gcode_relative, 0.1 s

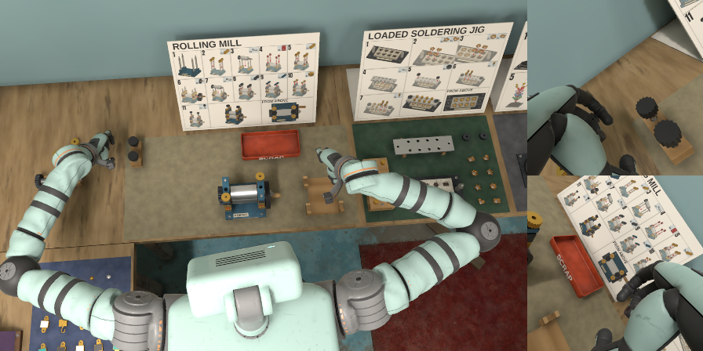R 412 -218 211, -1 0 -100, 93 36 -1, 23, tips 13 15 90, 13 64 92, 5 37 62. L 553 365 101, -2 -22 -97, -100 -2 3, 25, tips 14 -13 91, 13 -66 92, 5 -37 62. Base. Camera 19 -16 1364, 32 -3 -95, -8 -100 1

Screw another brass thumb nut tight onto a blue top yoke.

T1 G91 G1 X0.0 Y0.0 Z0.0 A0.0 B0.0 C0.0 S22.7
T2 G91 G1 X8.3 Y15.0 Z-2.9 A1.4 B0.0 C3.7 S25.5
